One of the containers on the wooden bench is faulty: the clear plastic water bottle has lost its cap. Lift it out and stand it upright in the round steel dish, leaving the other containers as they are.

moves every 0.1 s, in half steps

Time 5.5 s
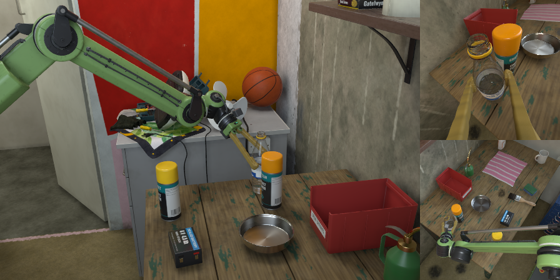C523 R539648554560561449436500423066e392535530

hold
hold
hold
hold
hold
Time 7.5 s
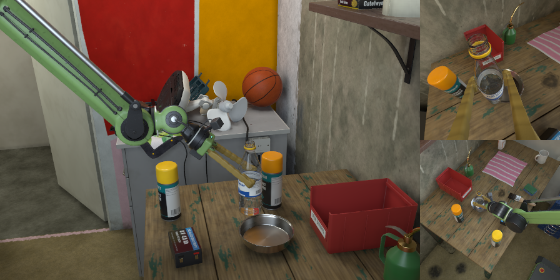C523 R527631495578561489485500401060e369501490

R553500434500488500500
R542504455497496500500
R529508473
R513504488
hold
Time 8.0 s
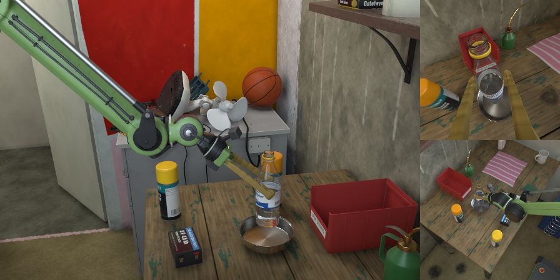C523 R536633485578561490488499401060e376505484

hold
hold
R497510500501500499500
R497522500
R499530499
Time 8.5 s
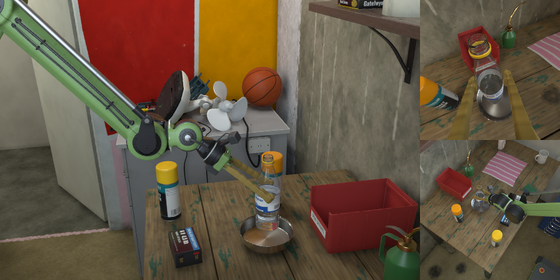C523 R536637485579561491488500401060e378506485

R497532500
R497530500
R497524500
R497516500
R497508500
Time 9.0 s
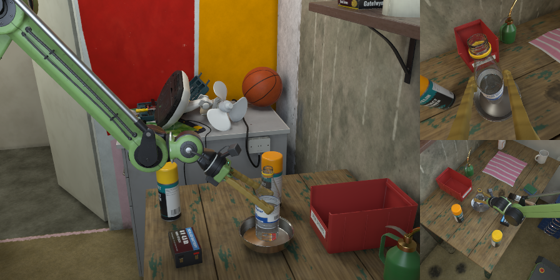C523 R536644485579561491488500401060e383511485

R497502500
hold
hold
R497496500
hold
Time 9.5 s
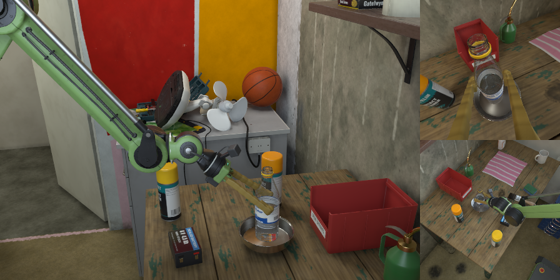C523 R536645485579561491488500401060e383511485

hold
hold
R499498499500500500517
hold
hold
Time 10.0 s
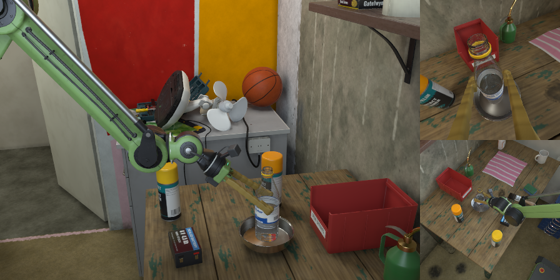C523 R536645485579561491488500401062e383511485

hold
hold
hold
R499496501500500500519
R489488502
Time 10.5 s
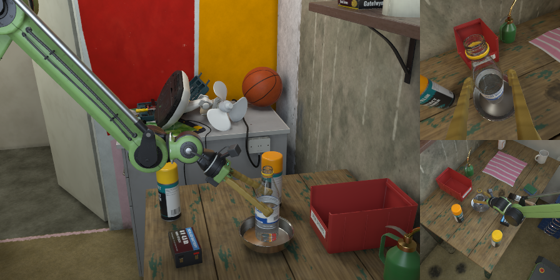C523 R536644485578561491488500401085e383511485

R473478503
R455460504
R440448507
R433438508
R430432508
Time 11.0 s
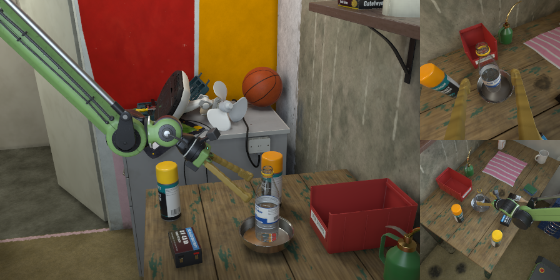C523 R521632487578561491488500401096e370501485

R433432508
R438434507
R452446504
R465460503
R481476504
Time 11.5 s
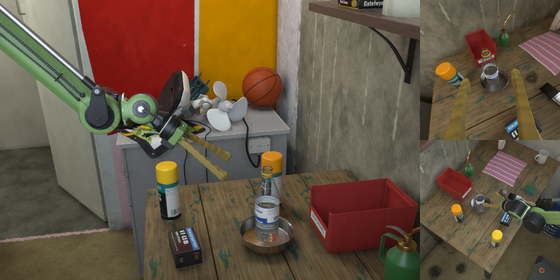C523 R508618489578561491488500401096e350490484

R493490501
hold
hold
hold
hold
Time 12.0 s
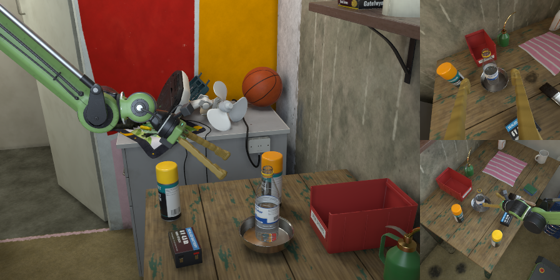C523 R508618489579561491488500401096e348490484

hold
hold
hold
hold
hold
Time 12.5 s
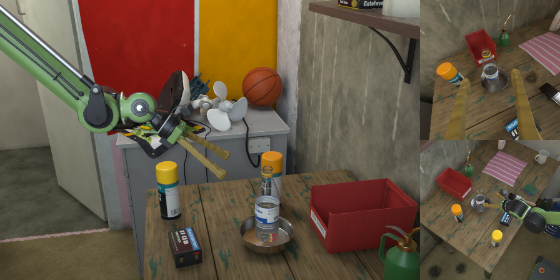C523 R508618489579561491488500401096e348490484

hold
hold
hold
hold
hold
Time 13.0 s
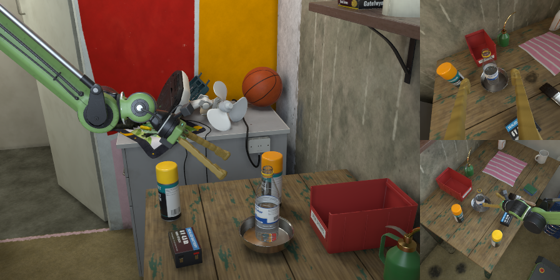C523 R508618489579561491488500401096e348490484

done
